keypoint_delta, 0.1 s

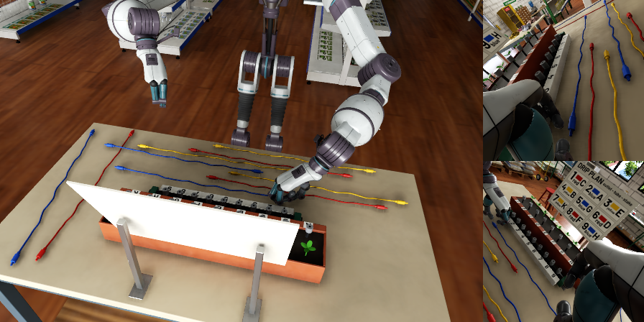R -239 616 975, 1 100 0, 23 0 -97, 12, tips 24 36 133, 26 82 135, 8 54 93. L 186 851 763, 0 100 1, 96 -1 29, 9, tips 24 -37 133, 26 -79 135, 8 -54 93. Base. Camera 861, 3 66 75, 100 -4 0

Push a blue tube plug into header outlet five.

R500500500499499505501499496t500500500i500500500m500500500 L501504499495500499504500502t500500500i500499500m500500500 B500500500
